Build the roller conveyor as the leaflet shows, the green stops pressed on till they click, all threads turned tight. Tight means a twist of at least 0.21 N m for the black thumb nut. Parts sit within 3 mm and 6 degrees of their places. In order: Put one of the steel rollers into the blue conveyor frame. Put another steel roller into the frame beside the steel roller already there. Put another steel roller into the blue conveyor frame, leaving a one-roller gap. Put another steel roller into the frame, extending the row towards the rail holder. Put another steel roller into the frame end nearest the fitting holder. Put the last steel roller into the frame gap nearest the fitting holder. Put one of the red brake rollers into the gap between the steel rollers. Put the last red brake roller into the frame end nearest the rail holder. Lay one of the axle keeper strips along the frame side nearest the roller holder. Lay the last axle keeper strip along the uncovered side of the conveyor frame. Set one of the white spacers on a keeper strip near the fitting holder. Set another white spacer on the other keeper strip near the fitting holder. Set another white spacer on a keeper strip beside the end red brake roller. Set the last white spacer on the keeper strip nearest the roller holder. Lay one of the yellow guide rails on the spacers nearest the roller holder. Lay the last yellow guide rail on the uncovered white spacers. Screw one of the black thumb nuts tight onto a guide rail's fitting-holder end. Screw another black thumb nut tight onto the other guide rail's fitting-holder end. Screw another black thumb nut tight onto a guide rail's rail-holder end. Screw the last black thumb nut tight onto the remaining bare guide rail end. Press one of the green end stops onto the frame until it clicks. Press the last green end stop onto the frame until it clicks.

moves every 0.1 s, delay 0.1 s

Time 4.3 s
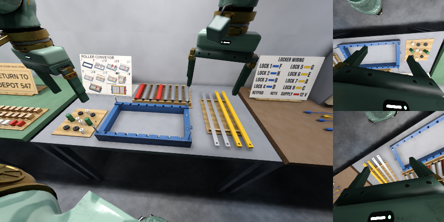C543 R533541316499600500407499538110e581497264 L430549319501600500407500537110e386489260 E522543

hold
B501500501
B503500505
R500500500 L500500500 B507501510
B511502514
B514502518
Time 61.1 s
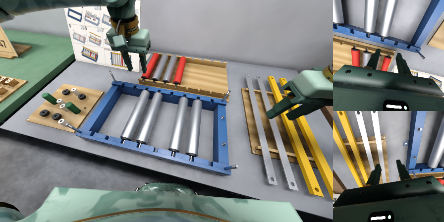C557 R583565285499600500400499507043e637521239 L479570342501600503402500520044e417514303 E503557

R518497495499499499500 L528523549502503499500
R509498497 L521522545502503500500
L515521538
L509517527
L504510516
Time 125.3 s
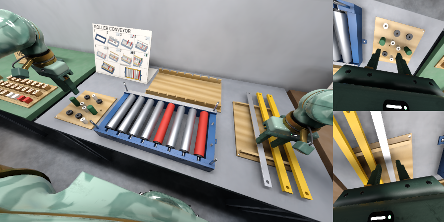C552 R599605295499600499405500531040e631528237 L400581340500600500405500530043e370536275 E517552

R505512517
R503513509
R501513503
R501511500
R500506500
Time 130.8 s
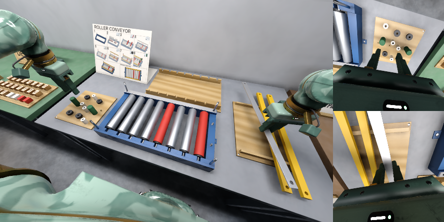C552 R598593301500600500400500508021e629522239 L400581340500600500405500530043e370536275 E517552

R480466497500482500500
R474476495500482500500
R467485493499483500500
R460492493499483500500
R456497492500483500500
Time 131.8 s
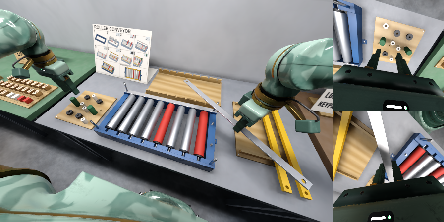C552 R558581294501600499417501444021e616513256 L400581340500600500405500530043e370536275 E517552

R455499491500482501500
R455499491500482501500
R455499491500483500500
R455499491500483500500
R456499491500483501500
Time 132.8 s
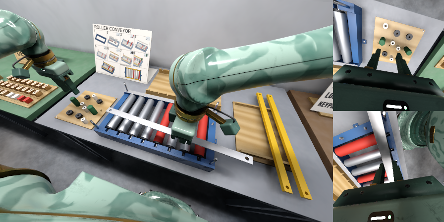C552 R512581288503600499465500406021e580511280 L400581340500600500405500530043e370536275 E517552

R469501506500496501500
R473502507500497501500
R481504506501498501500
R490507503
R498506501
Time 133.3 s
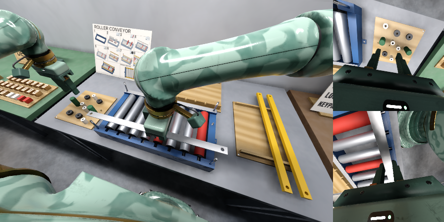C552 R500583291502600499470500405021e568514284 L400581340500600500405500530043e370536275 E517552

hold
R500500500
hold
hold
hold
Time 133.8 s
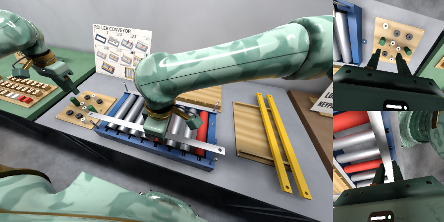C552 R499584291502600500470500405021e568514284 L400581340500600500405500530043e370536275 E517552

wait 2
R500498499
hold
R500500499
R500503499
hold
R499500499500500500500
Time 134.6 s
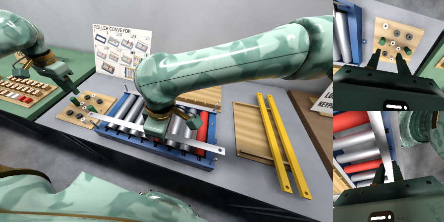C552 R499584291502600499470500405021e568515284 L400581340500600500405500530043e370536275 E517552

hold
hold
hold
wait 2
R500500497
R499500493
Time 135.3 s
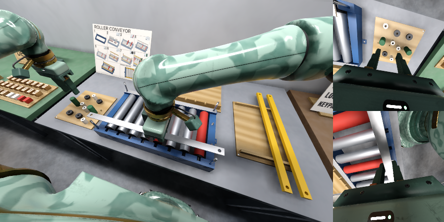C552 R499585290502600499470500405021e567515284 L400581340500600500405500530043e370536275 E517552

R497500491
R496500491
R498503494
R500505497
R500505499
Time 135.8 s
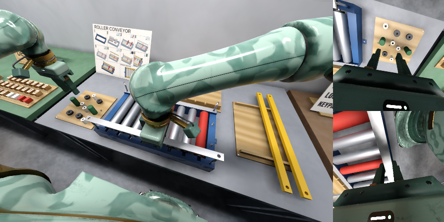C552 R498586287502600500470500405021e566514284 L400581340500600500405500530043e370536275 E517552

R500505499
R500505499
R500504499
hold
R500500500
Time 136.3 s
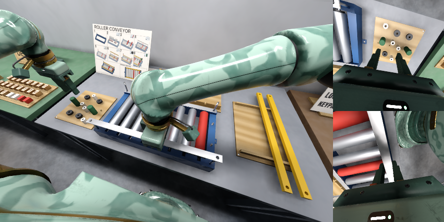C552 R498589287502600499470500405021e566516285 L400581340500600500405500530043e370536275 E517552

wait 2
R500500499
R500501498
R500502498
R500503499
R500503500
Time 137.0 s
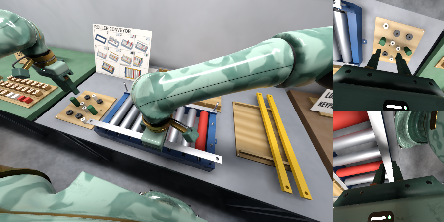C552 R498590286502600499469500405021e566517285 L400581340500600500405500530043e370536275 E517552

R500503500
hold
hold
hold
R500504499500501501500
R499510499500501502500
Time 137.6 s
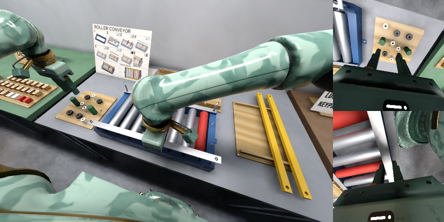C552 R498591286502600499470500405021e566518285 L400581340500600500405500530043e370536275 E517552

R499516499
R500520499
R500519499
R500515499
R500510499
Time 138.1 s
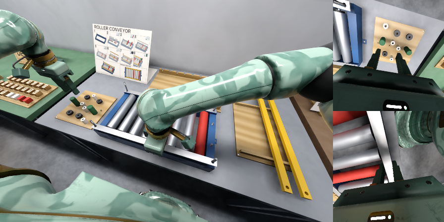C552 R498601286501600499469500405021e566525286 L400581340500600500405500530043e370536275 E517552

R500506499
hold
R500500499500500500512
hold
hold
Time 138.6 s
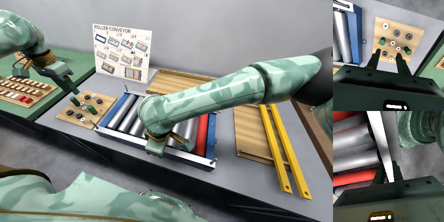C552 R498603286501600499469500405034e565526287 L400581340500600500405500530043e370536275 E517552

R500500500
hold
hold
hold
R500493500 L501504496500503500490
R501485500 L502510490500506500500
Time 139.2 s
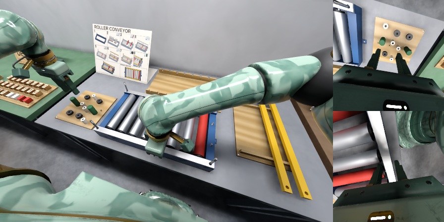C552 R498602286501600499469500405033e565526287 L401582339500600500405500532034e370536274 E517552

R507474499500502500500 L502520482500510500500
R515467499500507500500e518477493 L503529475500514500500
R533473498500517500500e533476488 L504531472500517500500
R550484498500527500500e547478483 L504530473500517500500e494501480
R560490497500533500500e554482477 L504523480500512499500
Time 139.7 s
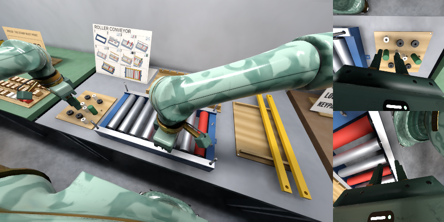C552 R512590286500600500447500415033e580514281 L402597327499600500417500556033e367536265 E517552

R563493497500534500500 L503513488500507499500
R564492498500534499500 L501505494500504500500
R564492497499534499500
R563493497499534499500
R564493497500534499500
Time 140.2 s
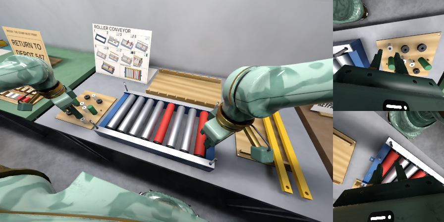C552 R545585284499600500407500464033e609507261 L403600324500600500421500562033e366536262 E517552

R564493497500534499500
R563493497499534499500
R558493497499531499500
R549494497500526499500
R535496498500518499500 L499500500
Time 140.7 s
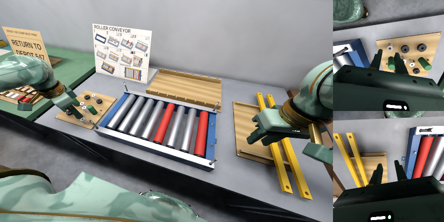C552 R576581283499600500402499520033e626509234 L403600324500600500421500561033e366536262 E517552

R522498499500511499500
R510499499500506499500
hold
R501500500
hold
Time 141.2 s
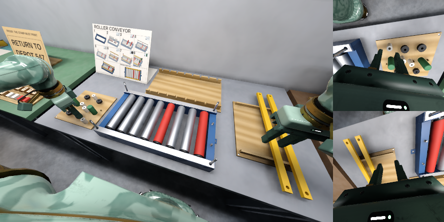C552 R581581282499600501405499530033e628510230 L402600324500600500421500561033e366536262 E517552

hold
L500504500
L499509500
L498516501500499500500
L498521501
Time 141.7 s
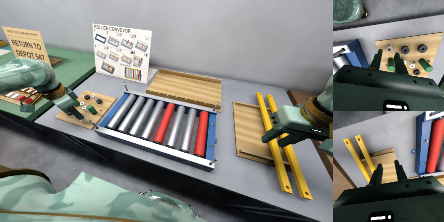C552 R582581282500600501405499530033e628510230 L402604324500600500421500561033e366536263 E517552

L499521500
L499518500
L500514500
L500509499
L500504499
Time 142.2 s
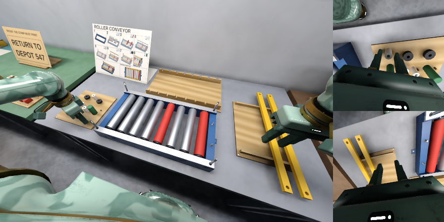C552 R582581282500600500405499530033e628510230 L402613324500600500421500561033e367537265 E517552

hold
hold
hold
L500499500500500500467
hold
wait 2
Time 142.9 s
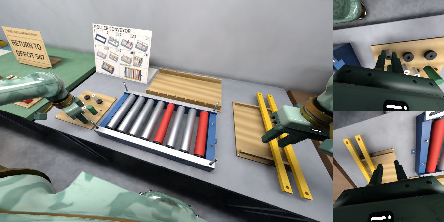C552 R582581282500600500405499530033e628510230 L402614324500600500421500561018e367537265 E517552

L500496500
L500490499
L501478499
L503465498
L504456497
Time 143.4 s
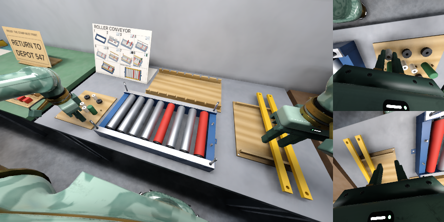C552 R582581282500600500405499530033e628510230 L402604324500600500421500561018e366536262 E517552

L506449496
L512449492
L521455487e500499503
L531466482e501501508
L540481477
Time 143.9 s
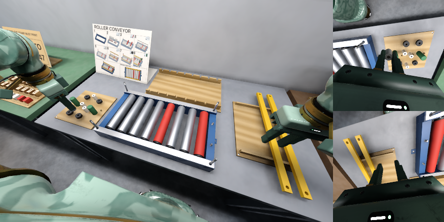C552 R582581282500600500405499530033e628510230 L410582320500600501421500561018e366535261 E517552

L542493475500501500500
L539499477
L530503482
L517508489
L507508496
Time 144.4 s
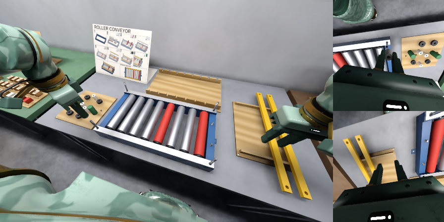C552 R582581283500600500405499530033e628510230 L429580308500600501421499561018e368535270 E517552

L502504498
hold
hold
L500500500
hold
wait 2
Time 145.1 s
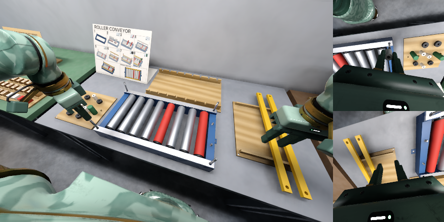C552 R582581283500600500405499530033e628510230 L430582308500600500421500561018e368535270 E517552

L500500500
L499502501
L498504501
L498505500
L499504500
L500504500
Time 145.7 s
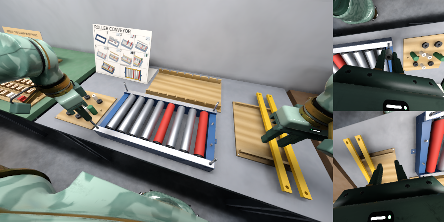C552 R582581283500600500405499530033e628510230 L429584309500600500421500561018e368535269 E517552

L500504500
L500505500
L500505499
L500504499
L500504500
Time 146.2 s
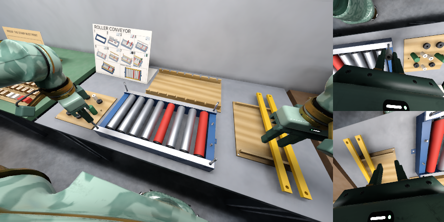C552 R582581283500600500405499530033e628510230 L429586309500600500421500561018e368535269 E517552

L500505500
hold
L500501499
hold
hold
hold
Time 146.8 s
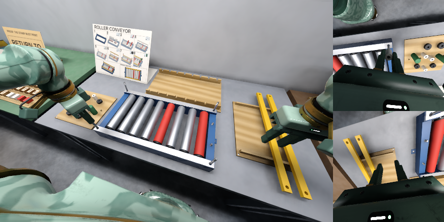C552 R582581283500600500405499530033e628510230 L429588309500600501421500561018e368535269 E517552

L500504500
L500510500
L500516500
L500520499
L500519499
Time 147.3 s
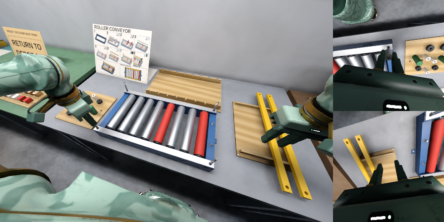C552 R582581283500600500405499530033e628510230 L429593309500600500421500561018e368535269 E517552

L500515499
L500509500
L500505500500500500515
L500502499
hold
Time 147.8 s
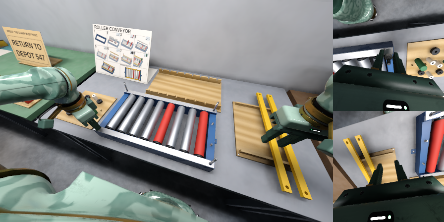C552 R582581283500600500405499530033e628510230 L429600309500600500421500561033e368536270 E517552

hold
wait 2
L500493500
L500485500
L499472500
L496462503
